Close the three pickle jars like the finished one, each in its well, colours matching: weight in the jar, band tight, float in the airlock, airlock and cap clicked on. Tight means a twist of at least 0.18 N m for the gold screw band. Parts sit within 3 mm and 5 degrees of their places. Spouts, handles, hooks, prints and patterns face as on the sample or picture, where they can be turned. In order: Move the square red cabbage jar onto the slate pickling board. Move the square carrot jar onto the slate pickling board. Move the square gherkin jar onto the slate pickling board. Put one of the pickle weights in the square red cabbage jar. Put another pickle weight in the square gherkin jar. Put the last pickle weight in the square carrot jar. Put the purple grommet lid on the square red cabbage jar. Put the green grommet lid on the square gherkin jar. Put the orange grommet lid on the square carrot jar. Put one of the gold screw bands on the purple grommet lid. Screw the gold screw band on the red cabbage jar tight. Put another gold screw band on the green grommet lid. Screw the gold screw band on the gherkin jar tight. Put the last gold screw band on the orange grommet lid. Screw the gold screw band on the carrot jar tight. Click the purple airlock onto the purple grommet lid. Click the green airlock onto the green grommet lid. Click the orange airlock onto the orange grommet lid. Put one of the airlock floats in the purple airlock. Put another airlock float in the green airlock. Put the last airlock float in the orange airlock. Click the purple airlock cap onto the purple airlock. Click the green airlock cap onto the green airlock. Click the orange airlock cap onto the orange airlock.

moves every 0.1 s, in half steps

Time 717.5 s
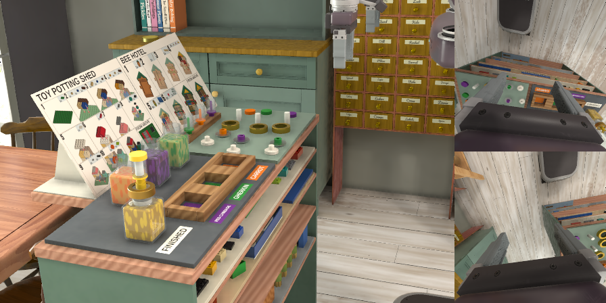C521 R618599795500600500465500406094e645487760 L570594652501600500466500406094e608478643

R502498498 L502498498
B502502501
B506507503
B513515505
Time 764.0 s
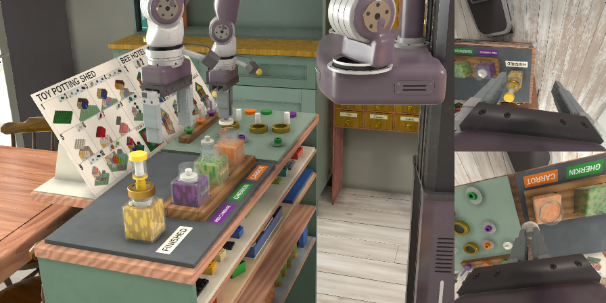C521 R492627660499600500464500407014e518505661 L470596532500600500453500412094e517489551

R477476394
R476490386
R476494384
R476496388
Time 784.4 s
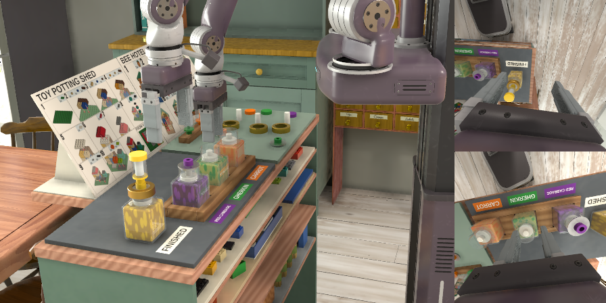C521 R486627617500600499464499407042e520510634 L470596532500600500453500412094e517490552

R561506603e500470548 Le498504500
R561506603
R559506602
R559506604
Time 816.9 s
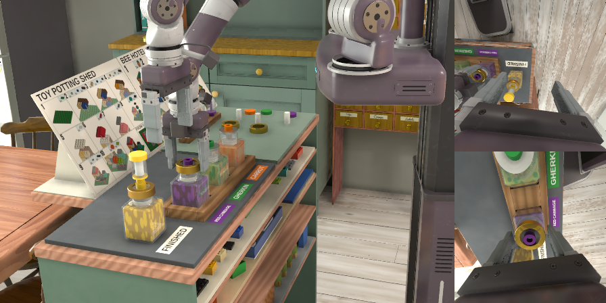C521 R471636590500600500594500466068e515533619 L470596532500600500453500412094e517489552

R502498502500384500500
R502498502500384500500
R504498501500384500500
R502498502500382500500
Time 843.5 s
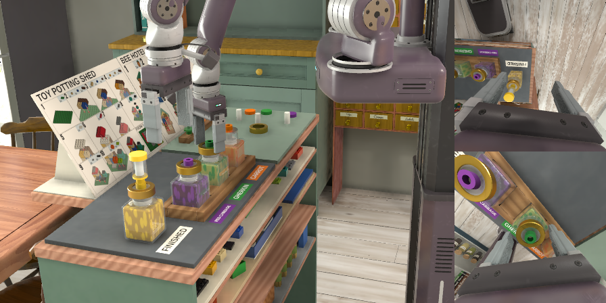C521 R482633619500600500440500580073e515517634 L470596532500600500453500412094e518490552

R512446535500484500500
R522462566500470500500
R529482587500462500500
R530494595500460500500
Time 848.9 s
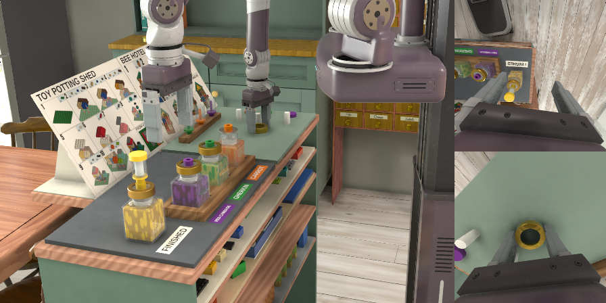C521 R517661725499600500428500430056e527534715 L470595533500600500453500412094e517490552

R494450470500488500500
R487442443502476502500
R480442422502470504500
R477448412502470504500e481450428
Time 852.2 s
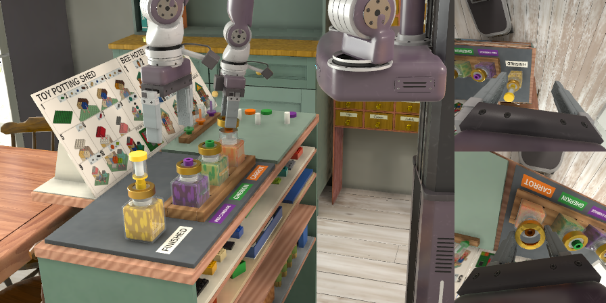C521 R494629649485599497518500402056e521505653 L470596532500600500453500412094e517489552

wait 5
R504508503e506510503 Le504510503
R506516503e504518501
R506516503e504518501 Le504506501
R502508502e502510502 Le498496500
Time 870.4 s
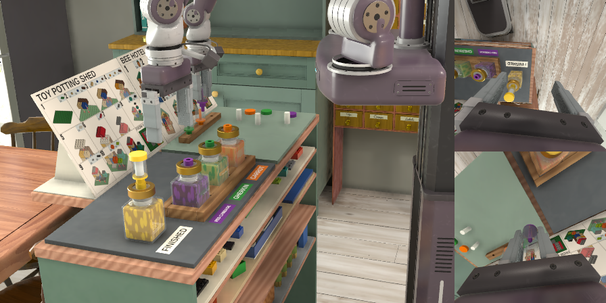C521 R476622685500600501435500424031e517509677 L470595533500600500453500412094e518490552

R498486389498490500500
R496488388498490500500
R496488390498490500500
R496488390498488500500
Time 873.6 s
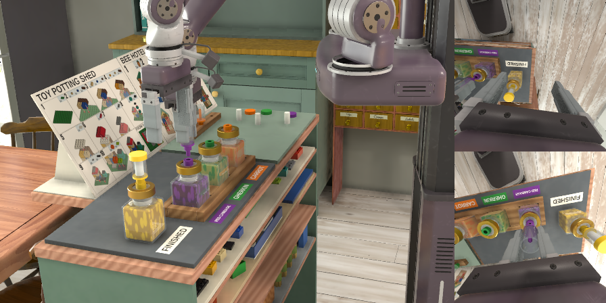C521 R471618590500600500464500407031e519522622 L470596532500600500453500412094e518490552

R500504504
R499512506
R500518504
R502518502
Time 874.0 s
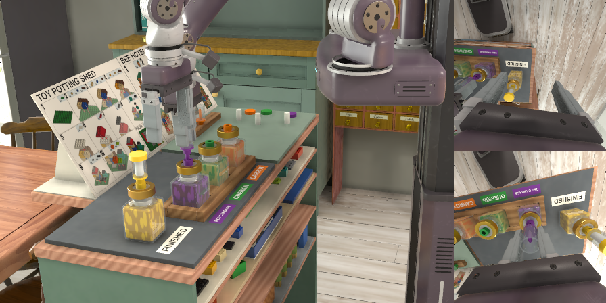C521 R471620591500600500464500407031e518523622 L470596532500600500453500412094e518490552

R502520502
R502520502
R502512504
hold
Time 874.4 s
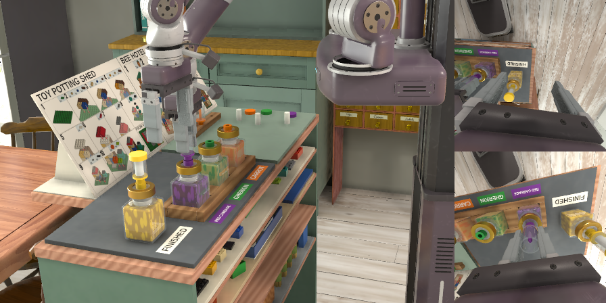C521 R471624590500600500464500407031e517526622 L470595532500600500453500412094e518490552

hold
hold
R502508502
R502514502
R502520502
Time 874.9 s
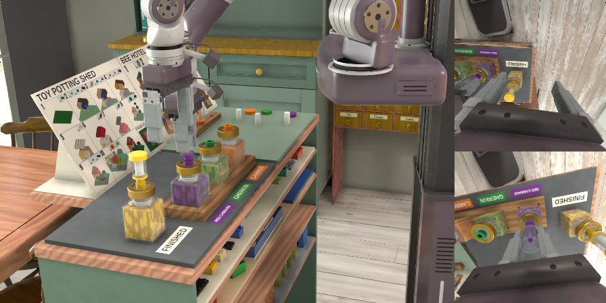C521 R471624590500600500464500407031e517526622 L470595533500600500453500412094e518490552

R502526502
hold
R502524504
R500512504
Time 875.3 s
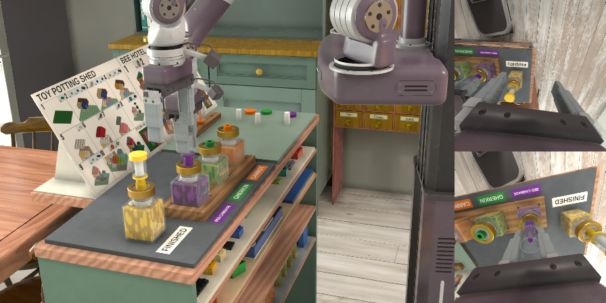C521 R471624590500600500464500407031e517527622 L471595533500600500453500412094e518491552

R502500504
R502492504
R502484502
R502484502500500502500
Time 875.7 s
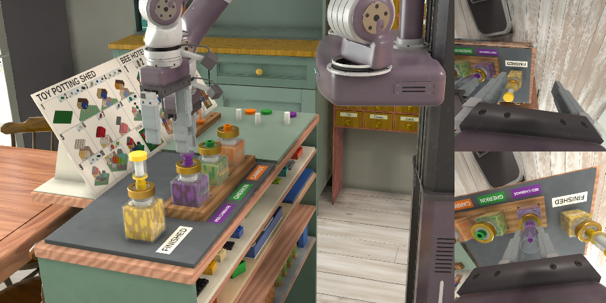C521 R470623590501600500464500407031e518526622 L469596532500600500453500412094e518491552

hold
hold
hold
R500494502
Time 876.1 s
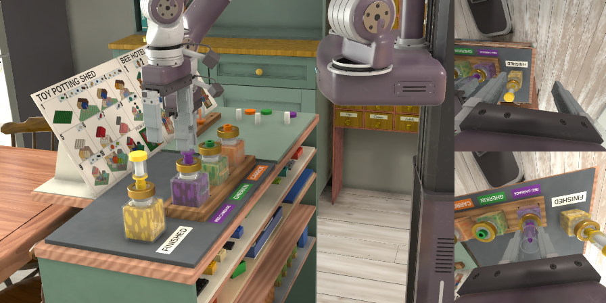C521 R471623590500600500464500407031e518525622 L470595532500600500453500412094e518490552

R500496502
R500506502
R500512502500500502523
R500508502
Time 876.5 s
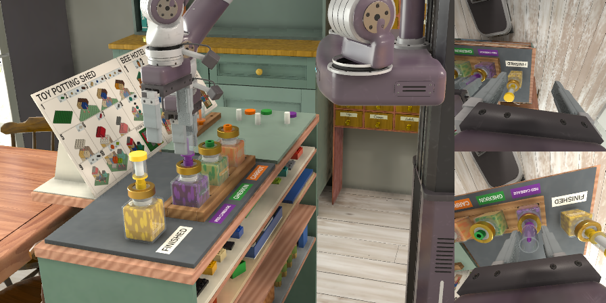C521 R470624590500600500464500407054e517526622 L470595532500600500453500412094e518490552

hold
R502500502500500500500
R502486504
R502448504
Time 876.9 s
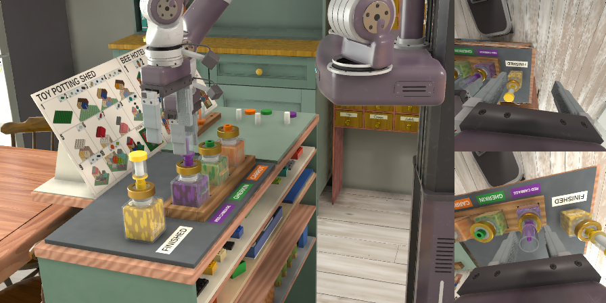C521 R470623590500600500464500407054e517526622 L470596532500600500453500412094e518490552

R501420512
R501430544
R500460579
R494488601
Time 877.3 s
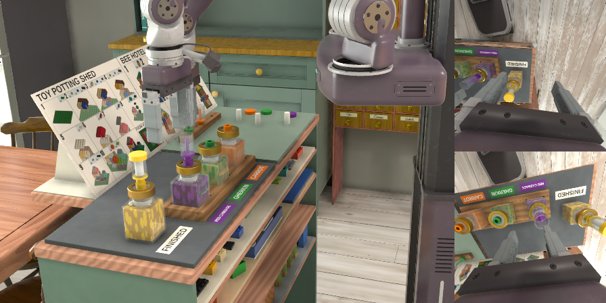C521 R470611601499600499464499407054e519514628 L470595532500600500453500412094e518490552

R493506610
R494516612
R495520609
R497522607
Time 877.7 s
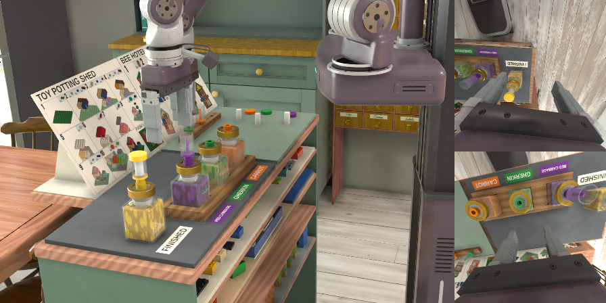C521 R468615623500600499464499407054e517510639 L470596532500600500453500412094e518490552

R497524609
R495524609
R493524610
R495524607
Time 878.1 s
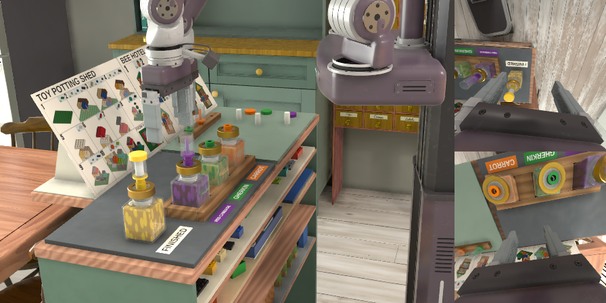C521 R466620646500600499464499407054e514511651 L470595532500600500453500412094e518490552

R495524607
R495522607
R493522610
R495524607
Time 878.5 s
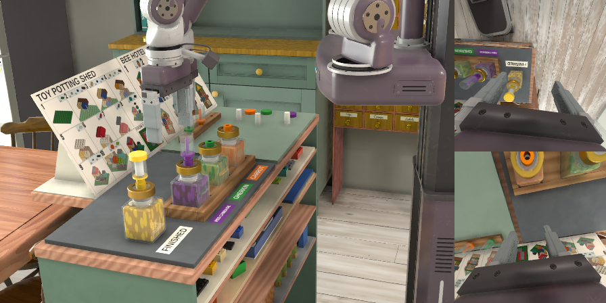C521 R465624665500600499464499407054e511514664 L470596532500600500453500412094e518490552

R495526607
R493524608
R493524608
R493524608
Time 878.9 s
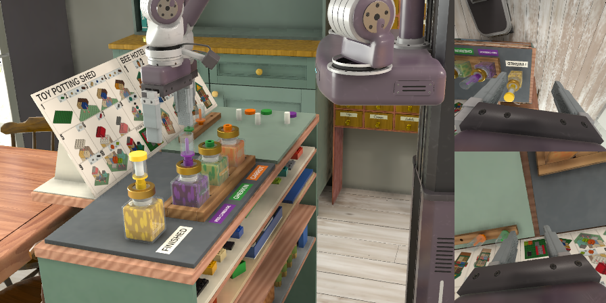C521 R464630690500600500464500407054e510520678 L470595532500600500453500412094e518490552

R495524605
R494524601
R495526593
R496528569
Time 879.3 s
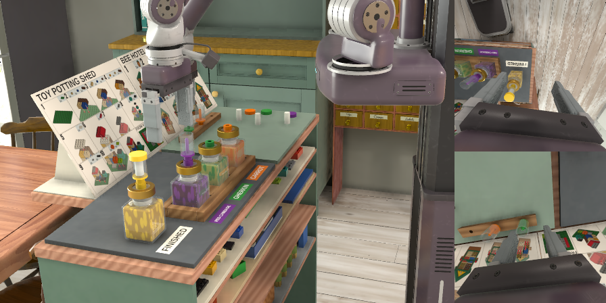C521 R463635710500600500464500407054e509529690 L470595533500600500453500412094e518490552

R499526542
R500516518
hold
hold
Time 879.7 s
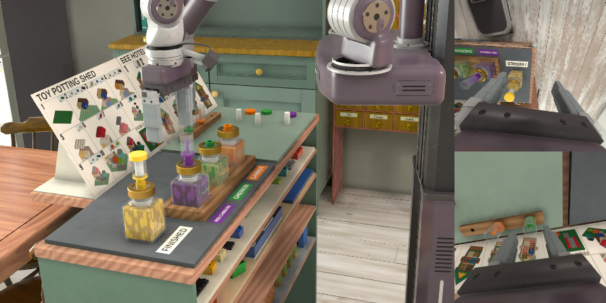C521 R462639713500600500464500407054e509534693 L470595533500600500453500412094e518490552

R502498500500500500500
hold
hold
hold
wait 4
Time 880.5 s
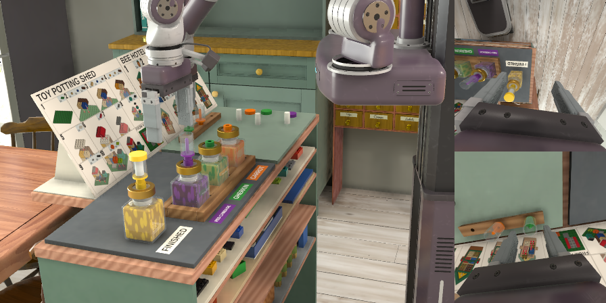C521 R462639713500600500464500407054e509534693 L470595533500600500453500412094e518490552

hold
hold
R504512500
R506526499
R504538500
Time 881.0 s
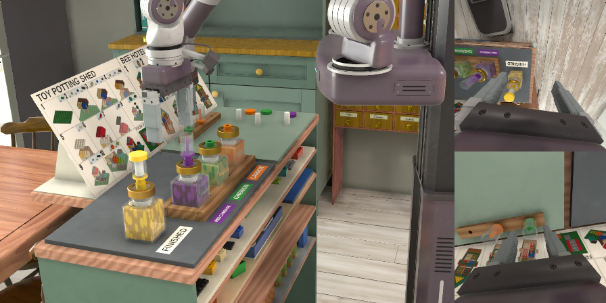C521 R463642713500600500464500407054e509536693 L470595533500600500453500412094e518490552

R502542500
R502540500
R504534500
R504520500
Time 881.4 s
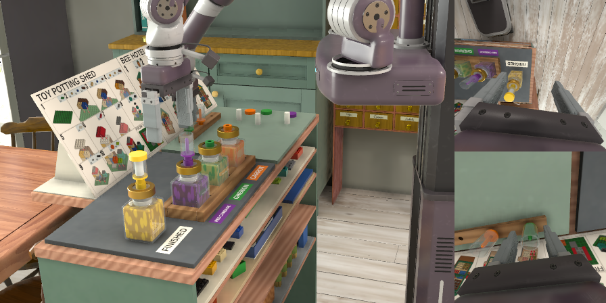C521 R463650713500600500464500407054e508543694 L470595533500600500453500412094e518490552

R502510500
hold
hold
hold
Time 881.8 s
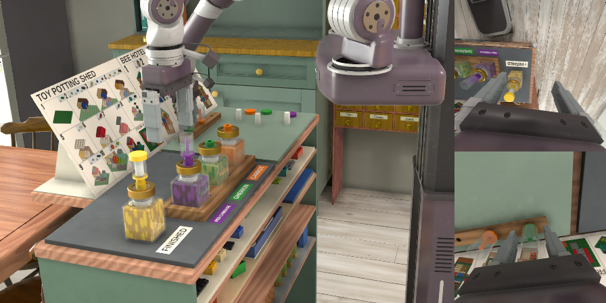C521 R463651713500600500464500407054e508545694 L470595533500600500453500412094e518490552

R502498500500500500465
hold
hold
hold
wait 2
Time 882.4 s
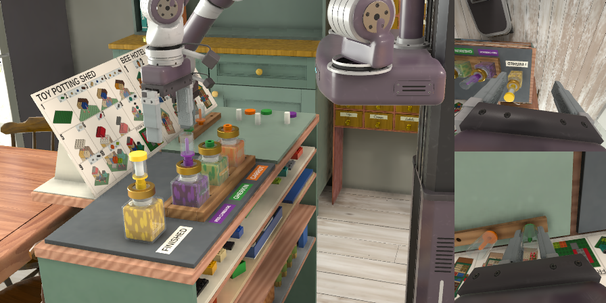C521 R463651713500600500464500407031e508545694 L470595533500600500453500412094e518490552

R504478500
R503458494
R508446469
R516446438
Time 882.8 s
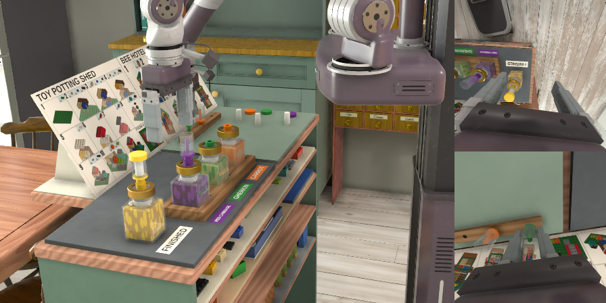C521 R463645711500600500464500407031e508537692 L470595533500600500453500412094e518490552

R522450415
R524458402
R524464400
R524464400
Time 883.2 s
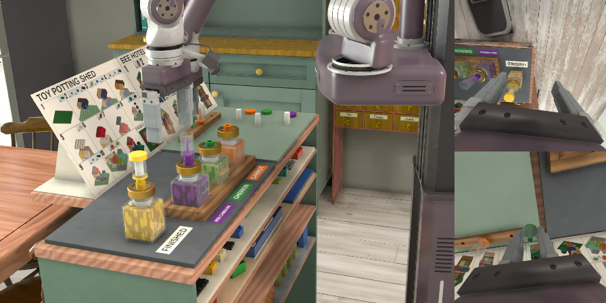C521 R468635689500600501464501407031e509524681 L470595532500600500453500412094e518490552

R524466400
R524466400
R524464400
R524464400
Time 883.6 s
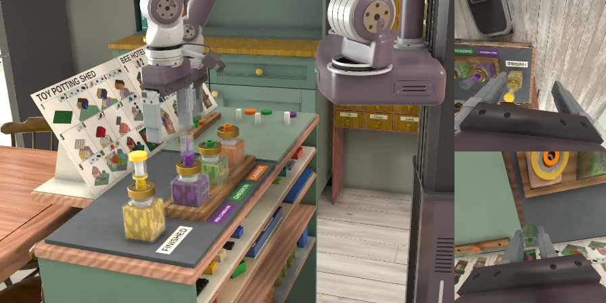C521 R472628669500600501464500407031e512515668 L470595532500600500453500412094e518490552

R524466402
R524466402
R524464400
R524466400
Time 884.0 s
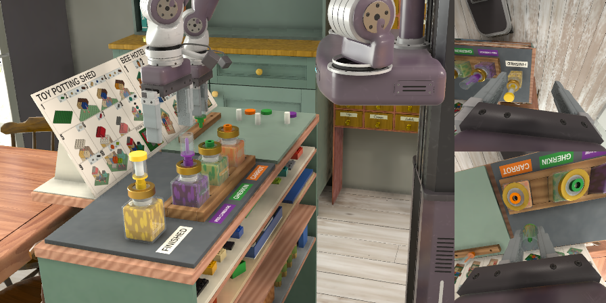C521 R476621648500600500464500407031e517508655 L470596532500600500453500412094e518490552

R524468400
R524470400
R524478402
R523488408
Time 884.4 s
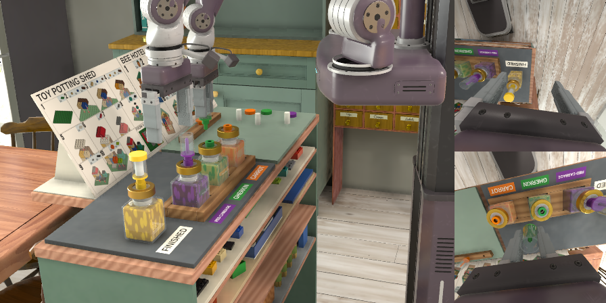C521 R480616630500600500464500407031e522505644 L470596532500600500453500412094e518490552

R518502431
R511512456
R506512481
hold
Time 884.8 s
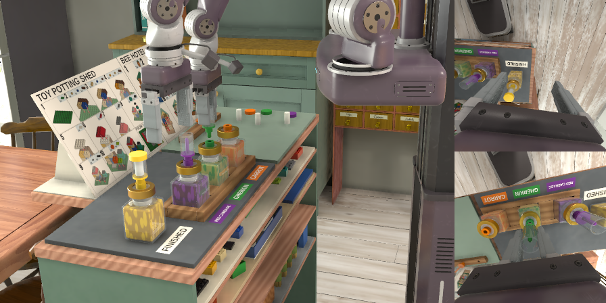C521 R482618619500600500464500407031e522507638 L470596532500600500453500412094e518490552

hold
R502498502
hold
hold
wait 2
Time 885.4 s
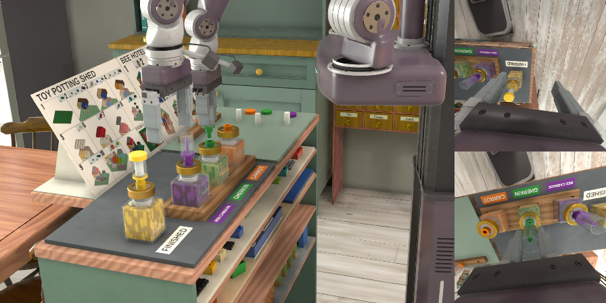C521 R482618619500600500464500407031e522507638 L470596532500600500453500412094e518490552

R502504504
R502512504
R502518504
R502520504
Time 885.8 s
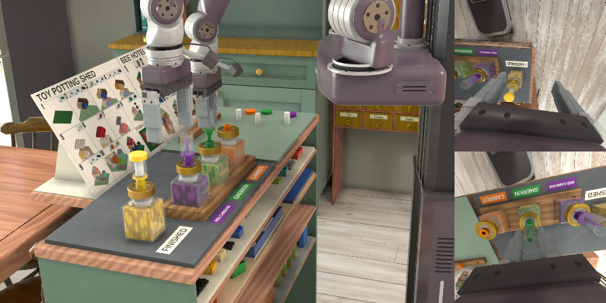C521 R482620619500600500464500407031e521508637 L470595532500600500453500412094e518490552

R502520502500500502500
R502520502
R502512502
hold
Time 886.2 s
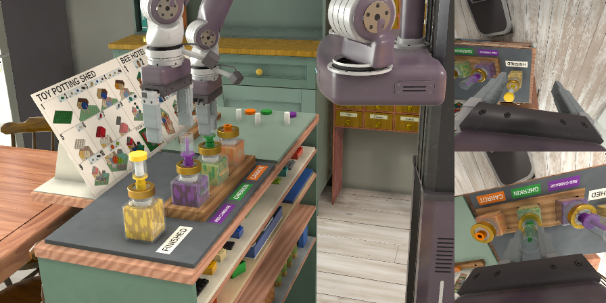C521 R482624620500600500464500407031e520511637 L470595532500600500453500412094e518490552

hold
R502508502
R502516502
R502522502
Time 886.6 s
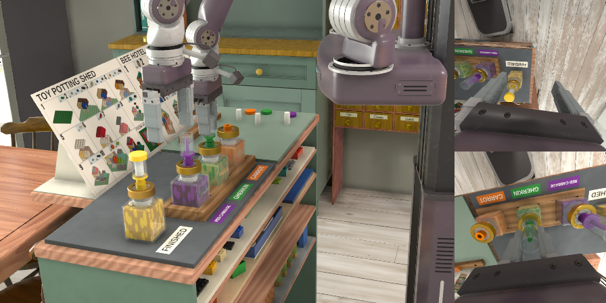C521 R482624619499600500464500407031e520511637 L470595532500600500453500412094e518490552

R502526502
R502528502
R500524502
R500514502
